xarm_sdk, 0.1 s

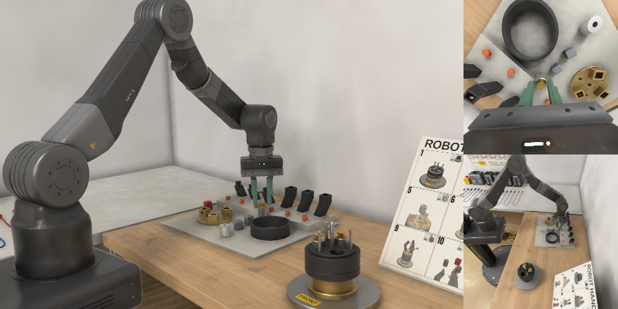R 653 -31 68, 0 0 -100, -70 72 0, 27. Base. Camera -393 -896 466, 72 67 -19, 67 -74 -4
arm.set_servo_cartesian([653.2, -30.9, 68.3, 179.8, 0.1, -135.7])
arm.set_gripper_position(208)
base.move(0.0, 0.0, 0.0)

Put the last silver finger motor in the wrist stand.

arm.set_servo_cartesian([652.9, -30.2, 68.5, 180.2, -0.2, -135.7])
arm.set_gripper_position(0)
base.move(-0.1, -0.1, 0.0)
